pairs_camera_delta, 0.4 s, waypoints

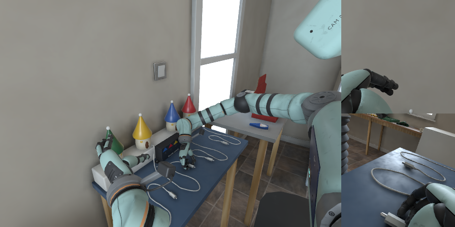R 93 246 792, 40 91 6, -61 31 -72, 13, tips 14 21 90, 14 57 91, 5 37 62. L -102 82 415, 13 -17 98, 90 43 -5, 81, tips 13 10 103, 18 -89 104, 3 -89 105. Base. Camera 533, -3 -92 -39

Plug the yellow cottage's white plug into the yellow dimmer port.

R: position x=+0 y=+2 z=+1 rotation rx=+0.0 ry=+0.0 rz=+0.0 grip=-1 thumb thumb_x=+0 thumb_y=+0 thumb_z=+0 index index_x=+0 index_y=+0 index_z=+0 middle middle_x=+0 middle_y=-1 middle_z=+1 | L: position x=+0 y=+0 z=+0 rotation rx=+0.1 ry=+0.0 rz=+0.0 | base forward=+0 left=+0 turn_left=+0.0
